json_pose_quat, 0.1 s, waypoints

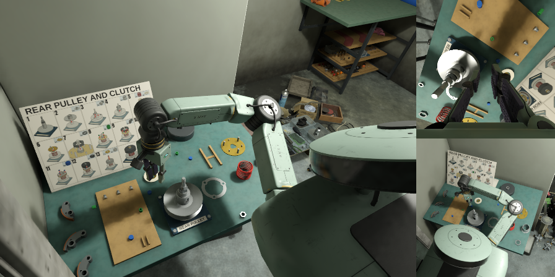R 572 231 993, 0 0 -100, 86 51 0, 23. Base. Camera 51 379 1699, 60 -37 -71, -46 -88 7
{"arm": {"position": [0.572, 0.231, 0.993], "rotation": [0.001, -0.493, -0.870, 0.002], "gripper": 0.023}, "base": [0.000, 0.000, 0.000]}

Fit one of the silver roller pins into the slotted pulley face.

{"arm": {"position": [0.604, 0.263, 0.951], "rotation": [-0.003, -0.158, -0.987, -0.001]}}
